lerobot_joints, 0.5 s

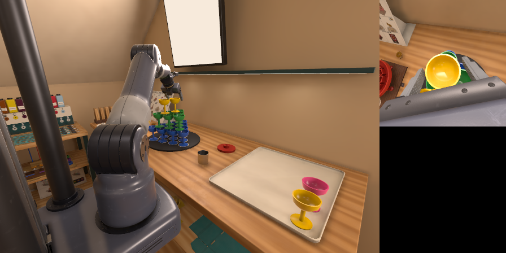R joints -45 58 34 -14 49 21, 630 520 281, 57 32 -76, 49 -87 0, 84. Torso joints 581. Base. Camera -67 -383 445, 64 70 -30, 73 -68 -2
{"j1.pos": -45.3, "j2.pos": 58.2, "j3.pos": 33.9, "j4.pos": -14.0, "j5.pos": 48.9, "j6.pos": 21.4, "grip.pos": 76, "t1.pos": 580.9, "forward.pos": 0.0, "left.pos": 0.0, "turn_left.pos": 0.0}

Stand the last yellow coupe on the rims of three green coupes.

{"j1.pos": -42.5, "j2.pos": 47.7, "j3.pos": 47.6, "j4.pos": -13.0, "j5.pos": 45.6, "j6.pos": 19.6, "grip.pos": 79, "t1.pos": 580.8, "forward.pos": 0.0, "left.pos": 0.2, "turn_left.pos": 0.0}
